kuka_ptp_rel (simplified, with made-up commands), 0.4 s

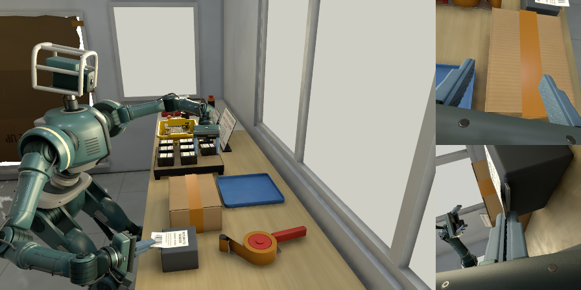R joints 11 53 5 79 123 -76 -168, 492 -377 83, 47 85 -25, -13 -22 -97, 1. L joints 100 35 -94 79 -50 52 -45, 575 42 218, 17 -76 -63, -98 -21 -1, 78. Torso joints 293. Base. Camera 836 -1057 690, -18 91 -36, 98 19 -1

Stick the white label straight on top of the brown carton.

R: PTP_REL {A1 -1.36, A2 2.40, A3 2.77, A4 6.53, A5 0.56, A6 1.56, A7 6.32}
R: GRIP(0.0)
L: GRIP(40.4)
